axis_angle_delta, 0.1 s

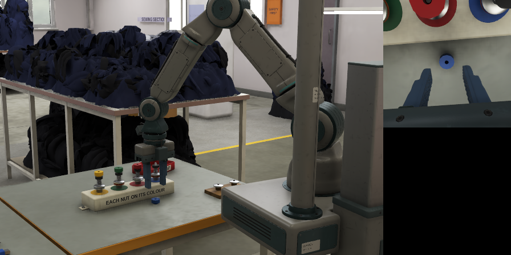R 425 291 885, 0 -1 -100, 18 -98 1, 42. Base. Camera -987 896 1373, 87 -45 -21, -46 -89 0

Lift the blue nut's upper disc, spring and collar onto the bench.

position: 1.8 -0.8 4.9; rotation: -0.61 0.79 -0.08 0.2
base: 0.0 0.0 0.0
